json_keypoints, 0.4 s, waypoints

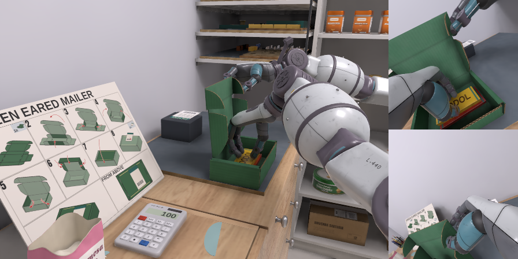R 779 -110 228, 8 92 -38, 100 -9 0, 30, tips 21 33 153, 30 83 155, 6 84 154. L 701 -7 64, 5 -13 -99, -100 3 -5, 21, tips 21 -38 153, 30 -79 155, 6 -79 154. Base. Camera 466 859 422, 40 -86 -31, -90 -43 1
{"right": {"points": [768.8, -220.6, 273.0, 754.0, -107.8, 227.4, 803.8, -112.3, 227.6], "thumb": [21.5, 32.8, 152.9], "index": [29.8, 82.8, 154.8], "middle": [5.8, 83.6, 154.4]}, "left": {"points": [694.8, 9.1, 182.9, 680.2, -6.6, 63.1, 720.9, -7.6, 65.2], "thumb": [21.4, -37.7, 153.5], "index": [29.7, -78.5, 154.6], "middle": [6.2, -79.3, 154.3]}, "base": [0.0, 0.0, 0.000]}

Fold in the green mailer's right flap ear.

{"right": {"points": [744.4, -207.8, 271.7, 769.4, -99.2, 226.1, 788.4, -105.3, 226.2], "thumb": [23.4, 55.6, 145.9], "index": [29.8, 66.7, 149.9], "middle": [5.8, 76.2, 152.2]}, "left": {"points": [694.4, 10.1, 169.6, 677.5, -5.5, 49.4, 724.7, -6.6, 52.2], "thumb": [21.4, -30.7, 154.5], "index": [29.7, -78.2, 154.3], "middle": [6.2, -78.3, 154.3]}}
